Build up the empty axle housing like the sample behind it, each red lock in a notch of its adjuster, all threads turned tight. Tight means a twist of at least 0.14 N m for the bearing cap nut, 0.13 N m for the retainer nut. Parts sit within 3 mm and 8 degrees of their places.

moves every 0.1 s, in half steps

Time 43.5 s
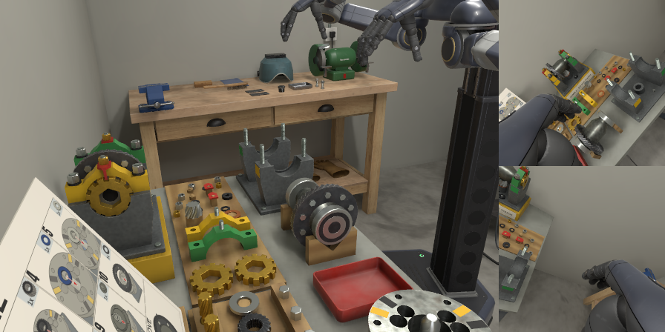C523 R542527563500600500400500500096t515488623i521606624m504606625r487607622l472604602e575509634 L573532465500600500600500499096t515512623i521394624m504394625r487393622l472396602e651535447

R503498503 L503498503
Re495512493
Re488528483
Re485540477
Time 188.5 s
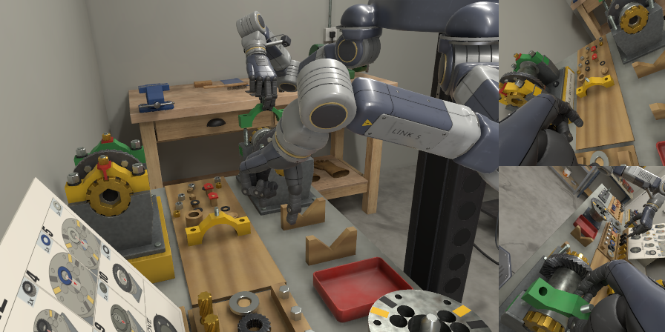C523 R509570526491600498529500404022t515528624i523565626m506565625r490543556l478541551e535564603 L507580394500600500559500419036t515488624i515418625m506456574r490460566l479461560e592555377

R503506500
R503508500
R503510500
R502512501
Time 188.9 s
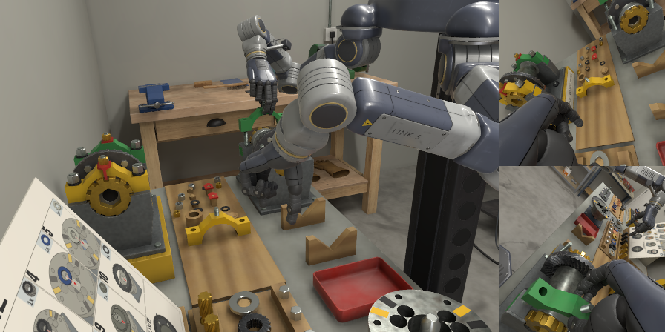C523 R509573526491600498529501404022t515528624i523565626m506565625r490543556l478541551e536566603 L507580394500600500559500419036t515488624i515418625m506456574r490460566l479461560e592555377

R503510503
hold
hold
hold
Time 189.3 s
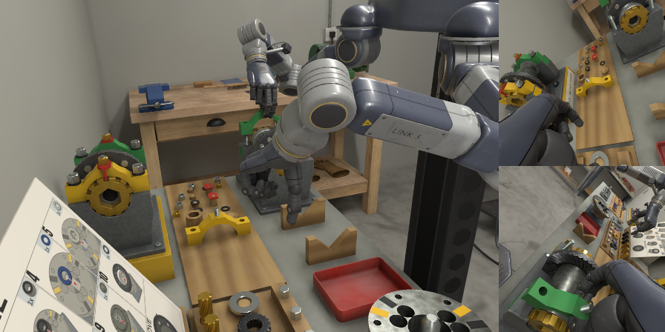C523 R509575526491600498529501404022t515528624i523565626m506565625r490543556l478541551e537568603 L507580394500600500559500419036t515488624i515418625m506456574r490460566l479461560e592555377

R503502500
R503512500502500501500
R503516500
R503516500
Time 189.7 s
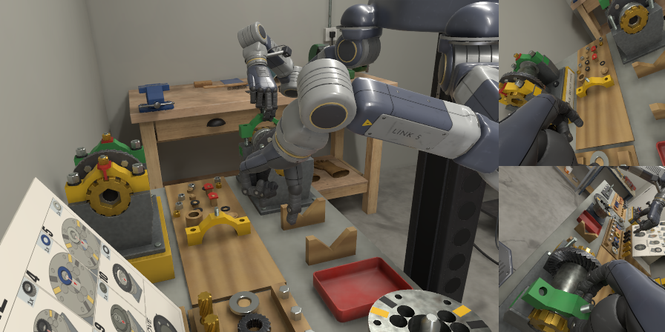C523 R509577526491600499529501404022t515528624i523565626m506565625r490543556l478541551e538569602 L507580394500600500559500419036t515488624i515418625m506456574r490460566l479461560e592555377

R502518501
R504520501
R504518501
R502514501
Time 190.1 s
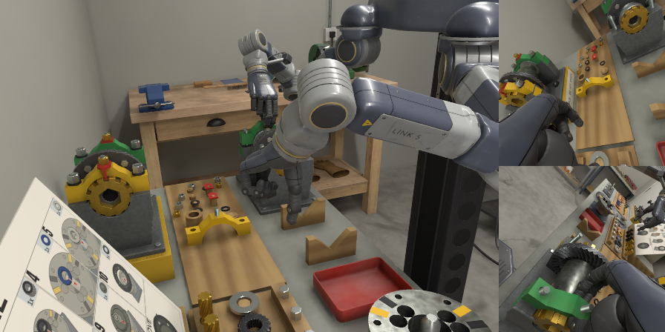C523 R509583526491600499529501404022t515528624i523565626m506565625r490543556l478541551e541573602 L507580394500600500559500419036t515488624i515418625m506456574r490460566l479461560e592555377

R502506501
hold
hold
R503500500t502517495i499490497m500492497
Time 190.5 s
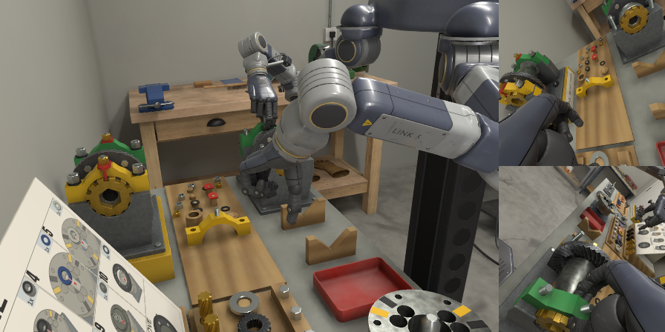C523 R509584526491600499529501404022t515528624i523565626m506565625r490543556l478541551e541574602 L507580394500600500559500419036t515488624i515418625m506456574r490460566l479461560e592555377

Rt500501500i500499500m500499500
Rt500499500i500502500m500502500
Rt500498500i500503500m500503500
Rt500498500i500504500m500504500
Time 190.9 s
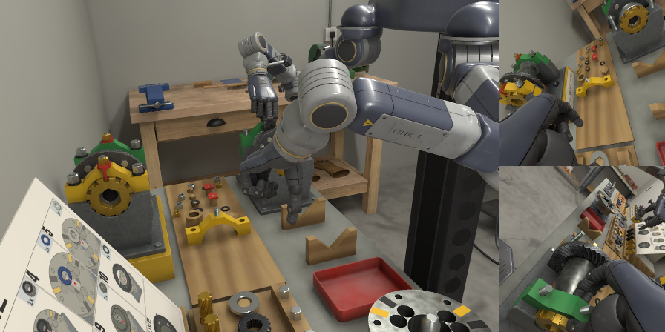C523 R509584526491600499529501404027t515524625i524566626m506567625r490543556l478541551e541574602 L507580394499600500559500419036t515488624i515418625m506456574r490460566l479461560e592555377

Rt500494500i500508500m500508500r500499502l500499501
Rt500493500m500506500r500497503l501498505
Rt500496500m500504500r500499505l500499504
Rt500499500r500499503l500499503
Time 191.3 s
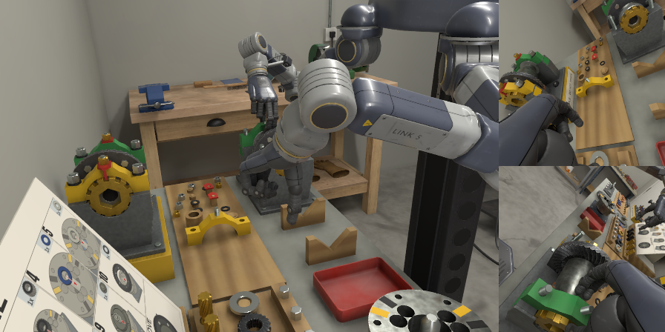C523 R509584526491600499529501404041t515518625i524574626m506574625r490541560l478540555e541574602 L507580394500600500559500419036t515488624i515418625m506456574r490460566l479461560e592555377

Rt500501500r500500502l500501503
Rr500500502
R502500501r500500502l501500503
Rr500500502
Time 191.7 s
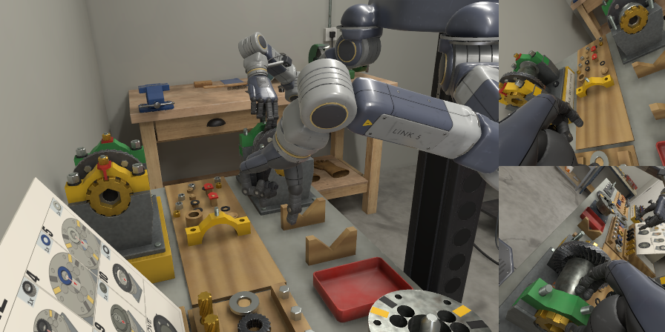C523 R509584526491600499529501404040t515519625i524574626m506574625r490541563l478540558e542574602 L507580394500600500559500419036t515488624i515418625m506456574r490460566l479461560e592555377

Rr500500502
Rr500500502l500500501
Rr500500502 Lt502483500i505496500m500503503
Lt502481500m500498507
Rr500499501l501499500 Lt502484500i505497500m499497508
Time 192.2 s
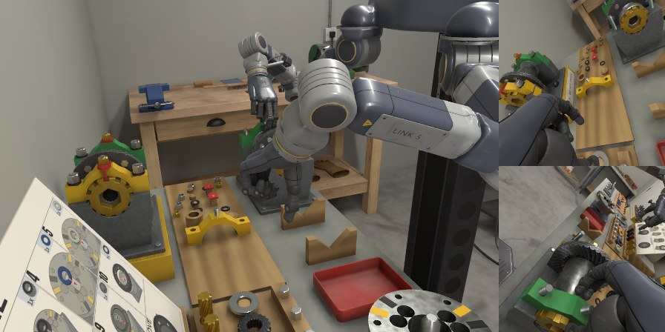C523 R509584526491600499529501404040t515519625i524574626m506574625r490541565l478540559e542574602 L507580394500600500559500419028t516480625i518416626m506458576r490460566l479461560e592555377

Lm499497508
Li501500500m499496508
Lm500496508
Lm500495507
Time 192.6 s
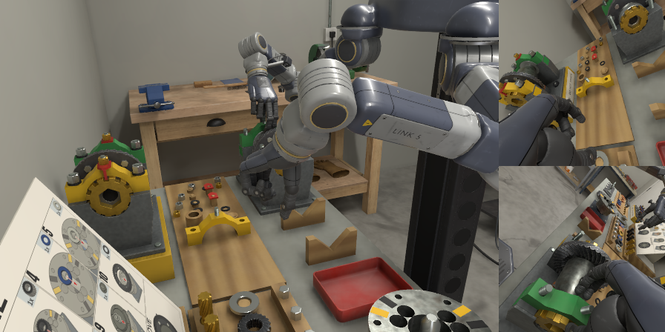C523 R509584526491600499529501404040t515519625i524574626m506574625r490540566l479539559e542574602 L507580394500600500559500419020t518469625i521414626m505452589r490460566l479461560e592555377

Lm500494507
Lm500494507
Lm500493507
Lm500493507
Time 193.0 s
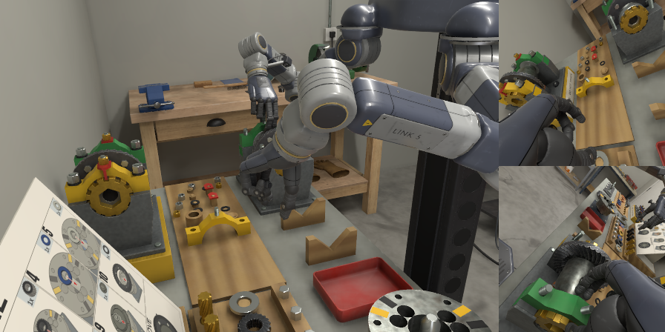C523 R509584526491600499529501404040t515519625i524574626m506574625r490540566l479539559e542574602 L507580394500600500559500419024t518469625i521414626m505446597r490460566l479461560e592555377

Lm500492506
Lm500492506
R502490501t500498500i500502500m500502500e493486505 L497504510500502500500m500492505
R502472501 L487512525502504501500m500494505
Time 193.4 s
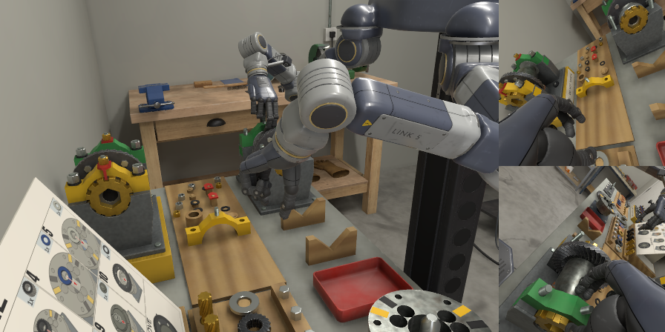C523 R509584526491600499529501404040t515519625i524574626m506574625r490540566l479539559e541573602 L507580395499600500559500419029t518469625i521414626m505436606r490460566l479461560e592555377

R499458502500502500500 L475520546503508503500m500496504
R493452502501506498500 L465528564506514502500m500497504
R471464507500512497500 L457534574506516502500m499497504e455516520
R439486511500520497500 L455538577505514504500m499497503e452516523
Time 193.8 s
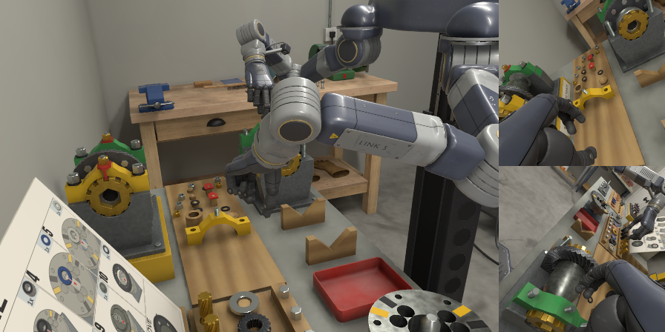C523 R506575527492600499524501403044t515517625i524576626m506576625r490540566l479539559e536567602 L499586408498600504551504414032t518469625i521414626m505429612r490460566l479461560e584559380

R418506515500526497500 L455538579505516504500m500497503e449518528
R411520517501530496500 L455538579506516505500m500497503e446516531
R409528516500530497500 L455536579506516505500m500498503
R409530516500530497500 L456536578506516502500m500498503
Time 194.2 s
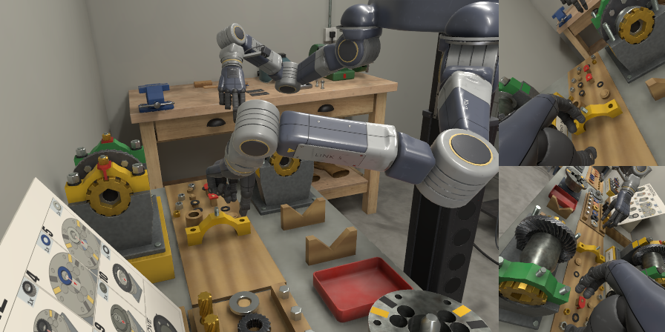C523 R489577530495600501506501400044t515517625i524576626m506576625r490540566l479539559e533565601 L490594423497600508542509410033t518469625i521414626m504426616r490460566l479461560e573562387

R412532515500530497500e483496486 L456536575506516502500m500497503
R412532515500530497500e480492486 L458534569507514504500m500497503
R415532515498528499500e478494482 L467528558505510504500m500497503
R422530513498526499500 L478518542503508503500m500497503
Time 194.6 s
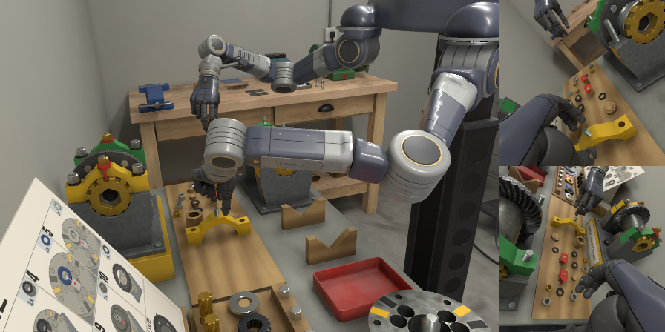C523 R467586534499600501481500402044t515517625i524576626m506576625r490540566l479539559e529564597 L480603441496599513531514406036t518469625i521414626m504422620r490460566l479461560e562565396

R437524510498522499500 L488510524m500497503
R456516505500516500500 L498504509502502501500m500496502
R476508504500510500500 L503498500m500496502
R493502502 Lm500496502
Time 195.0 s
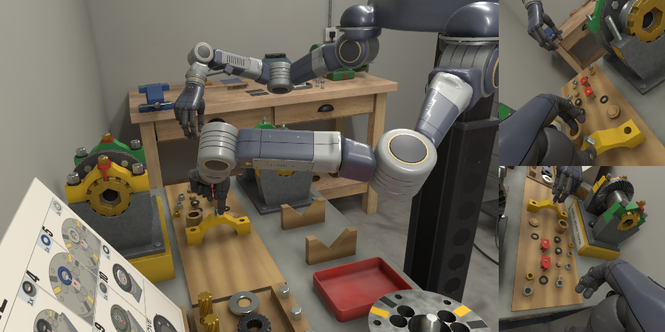C523 R456590536501600500469500405044t515517625i524576626m506576625r490540566l479539559e526563594 L478604444496599514528515405038t518469625i521414626m504417624r490460566l479461560e559565399

hold
R503498500500500503500
hold
hold
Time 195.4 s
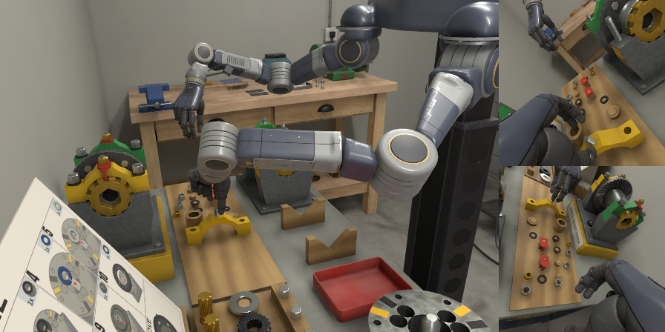C523 R456590536500600500468500405044t515517625i524576626m506576625r490540566l479539559e526564594 L478604444496599514528515405039t518469625i521414626m504414625r490460566l479461560e559565399

hold
hold
R503498497
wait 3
L501512498
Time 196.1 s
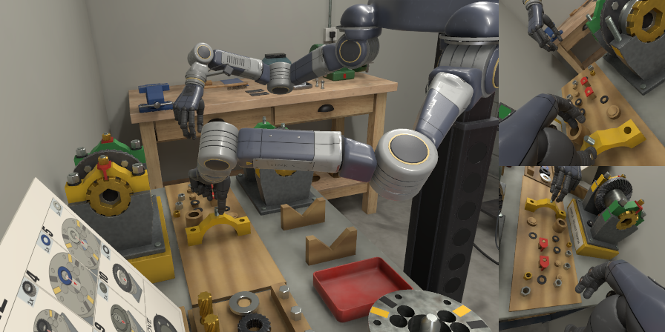C523 R456590535500600500468500405044t515517625i524576626m506576625r490540566l479539559e526564594 L478604444496599514528515405039t518469625i521414626m504414625r490460566l479461560e559565399

L500526497
L500530500
L502530501
L502526501
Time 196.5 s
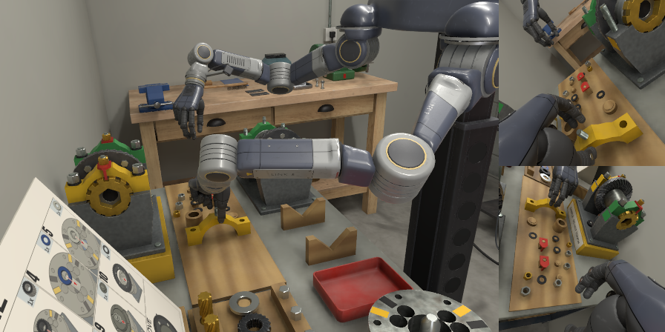C523 R455590535500600500468500405044t515517625i524576626m506576625r490540566l479539559e526564594 L477610444496599514528515405039t518469625i521414626m504414625r490460566l479461560e559568400

L503522500
L503512500
hold
hold
Lt500493500i500507500m500507500
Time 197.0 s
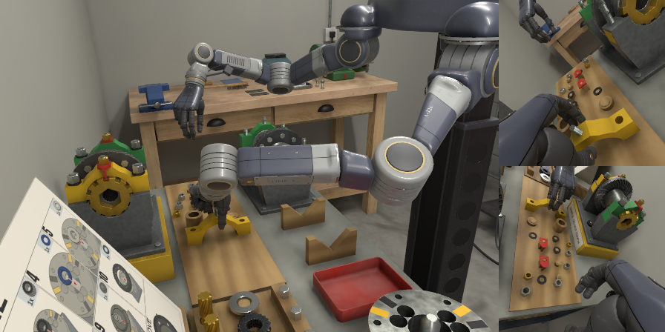C523 R456590535500600500468500405044t515517625i524576626m506576625r490540566l479539559e526564594 L477614444496599514528515405039t518469625i521414626m504414625r490460566l479461560e559569401

Lt503474492i501509501m499508502
Lt504474490i501508501m499507502
Lt504476489i501508501m500508501
Lt504474486m500510500
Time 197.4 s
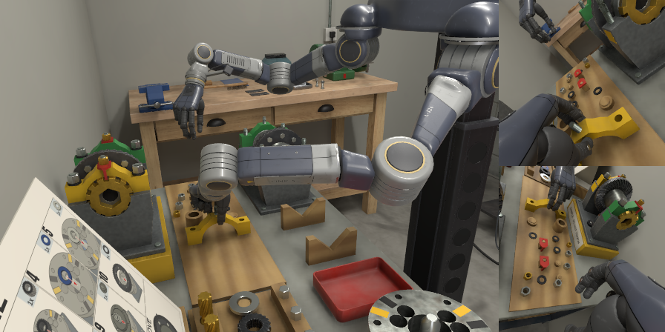C523 R456590535500600500468500405044t515517625i524576626m506576625r490540566l479539559e526564594 L477613444496599514528515405023t519455622i522417627m503417628r490460566l479461560e559569401

Lt503474486
Lt502474485
Lt501474485
Li500513499
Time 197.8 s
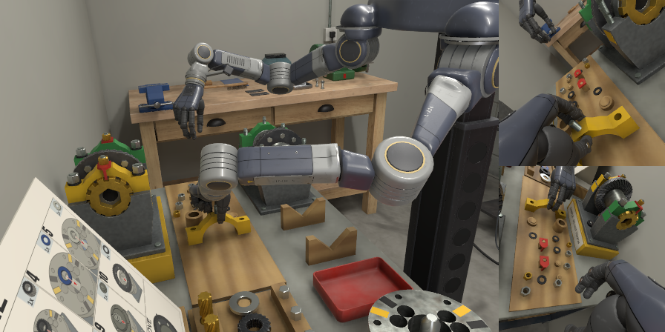C523 R456590535500600500468500405044t515517625i524576626m506576625r490540566l479539559e526564594 L477613444496599514528515405022t519453621i522415627m503416629r490460566l479461560e559569401

hold
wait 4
L502498501
hold
hold
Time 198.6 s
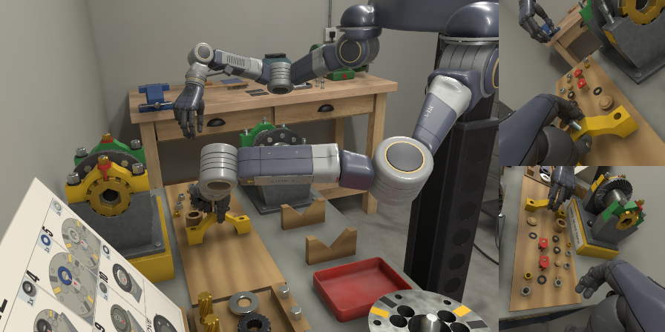C523 R456590535500600500468500405044t515517625i524576626m506576625r490540566l479539559e526564594 L477613444496599514528515405021t519452621i522415627m503416629r490460566l479461560e559569401

L502496501
L503494500e497492497
L503490500e498490496
L503486500
